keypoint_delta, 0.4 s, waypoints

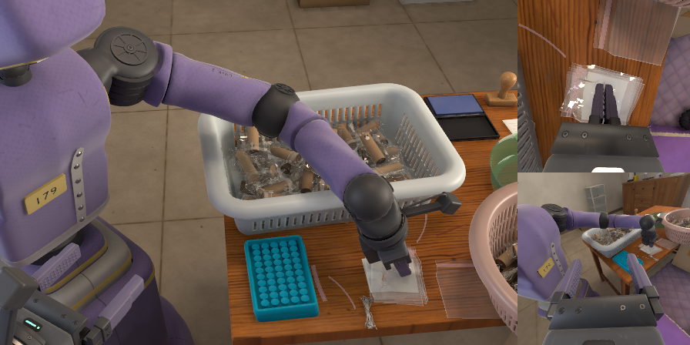R -156 440 318, 46 7 88, 88 5 -47, 68. L 222 690 510, 43 90 3, 7 0 -100, 2. Camera 707, 0 69 72, 100 0 0

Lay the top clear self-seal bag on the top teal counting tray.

R500500500501500500501500500 L500487500498500505499500496
